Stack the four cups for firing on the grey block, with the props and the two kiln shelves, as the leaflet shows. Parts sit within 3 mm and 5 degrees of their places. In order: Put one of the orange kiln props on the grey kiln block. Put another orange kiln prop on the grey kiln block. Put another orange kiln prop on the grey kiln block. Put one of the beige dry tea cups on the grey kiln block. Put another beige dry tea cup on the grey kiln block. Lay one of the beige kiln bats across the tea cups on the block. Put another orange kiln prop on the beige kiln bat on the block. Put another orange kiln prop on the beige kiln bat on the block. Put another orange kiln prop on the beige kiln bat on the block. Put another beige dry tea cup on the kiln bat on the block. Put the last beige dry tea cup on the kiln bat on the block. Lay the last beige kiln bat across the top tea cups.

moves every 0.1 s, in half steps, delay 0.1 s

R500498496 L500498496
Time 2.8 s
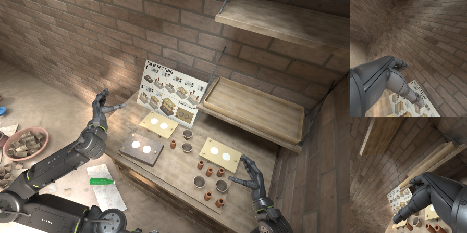C550 R562644316423501564563492577081t513490603i518589604m503590605r489590602l476588586e573720252 L448618372562503578578510438080t513510603i518411604m503411605r489410602l476412586e381653289

R500496496 L500494496
R500484496e500486500 L500484496e500486500
R500470498e498470500 L502468498e500470502
R500452498e500454500 L502452498e500454502
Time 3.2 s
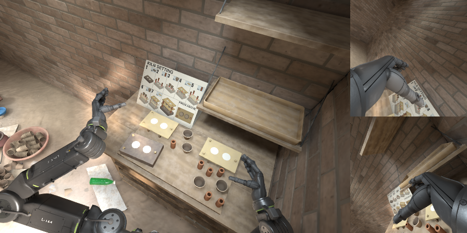C550 R562643316423501564563492577081t513490603i518589604m503590605r489590602l476588586e574719252 L448617372562503578578510438080t513510603i518411604m503411605r489410602l476412586e381652289

R500440496e502444504 L500440496e502448504
R502436496e504440506 L500436496e502446506
R502440496e502444504 L500440496e502448504
R500446498e500448500 L500446496e500448502
